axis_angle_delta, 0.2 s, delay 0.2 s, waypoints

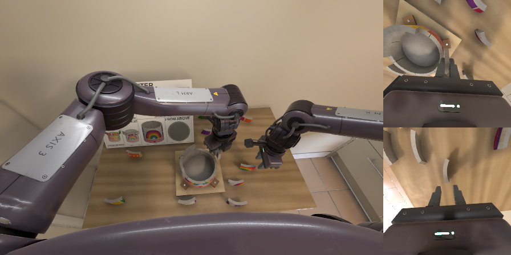R 361 -303 81, 0 0 -100, 100 -8 0, 30. L 415 -133 103, 0 0 -100, 44 -90 0, 10. Base. Camera 128 -9 700, 56 -4 -82, -8 -100 0

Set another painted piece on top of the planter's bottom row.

right position: 0.0 0.0 0.0; rotation: 0.69 -0.62 0.38 0.1
left position: -0.2 -0.2 -0.2; rotation: -0.21 -0.01 0.98 0.4; gripper: 0.0
base: 0.0 0.0 0.0
